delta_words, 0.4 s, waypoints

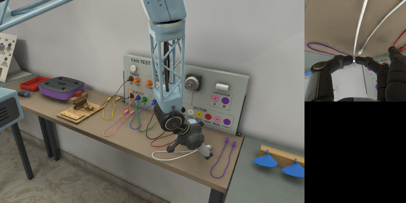R 219 556 699, 57 74 35, -38 -14 91, 5, tips 0 -18 158, 30 102 173, 0 10 161, -30 103 173. Camera 601, 1 45 89, 100 -2 0

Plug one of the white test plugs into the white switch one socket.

R left 12 up 51 away 5 ccw 4 close 5t500511493i500496502m500486491r500497501
